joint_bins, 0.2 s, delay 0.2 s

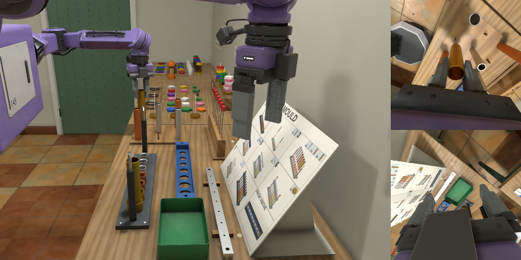R joints 135 31 32 63 104 104 -153, 600 -348 330, 0 0 -100, -77 -64 0, 94. L joints 144 89 38 113 -53 -112 -14, 419 431 181, 0 0 -100, 96 27 0, 31. Torso joints 761. Base. Camera 408 -809 498, 17 92 -35, 98 -18 2

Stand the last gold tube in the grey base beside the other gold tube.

129 128 128 129 128 128 129 255 115 91 135 119 138 152 132 55 128 128 128 128
